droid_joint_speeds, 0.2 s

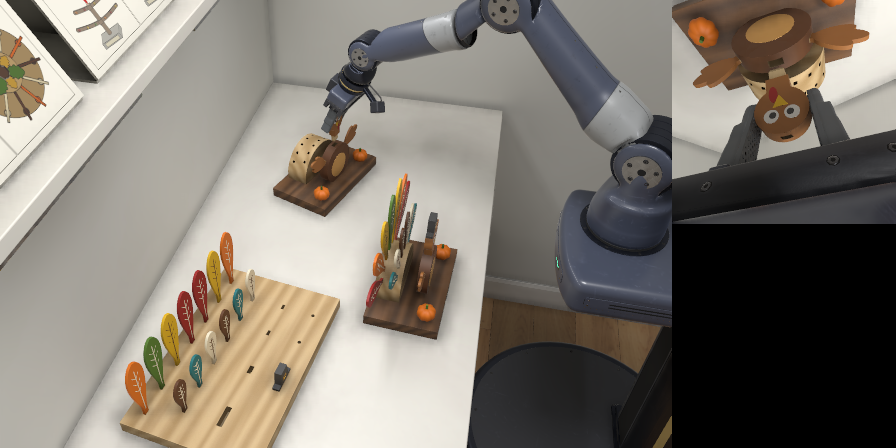R joints 20 58 59 1 39 -2, 690 -221 183, 38 -12 -92, 31 95 0, 45. Torso joints 577. Base. Camera 377 1083 1096, 17 -72 -68, -97 -23 0

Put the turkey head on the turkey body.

[0.00, -0.02, 0.09, -0.01, -0.13, 0.05, 0.68, 0.000, 0.000, 0.000, 0.00]
